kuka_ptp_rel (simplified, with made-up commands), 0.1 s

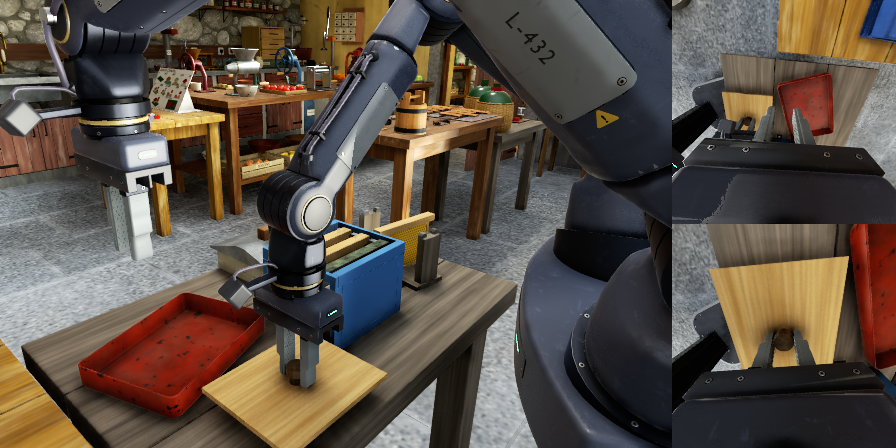R joints -31 70 7 83 -34 44 -8, 435 108 56, 0 0 -100, 94 -33 0, 27. L joints 2 45 12 69 -30 72 -92, 585 202 243, 0 0 -100, 94 -33 0, 25. Torso joints 550. Base. Camera 213 568 452, 33 -87 -36, -93 -36 2

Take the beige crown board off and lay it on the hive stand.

R: PTP_REL {A1 0.04, A2 0.81, A3 -0.27, A4 -0.22, A5 -0.17, A6 -0.64, A7 0.12}
R: GRIP(0.0)
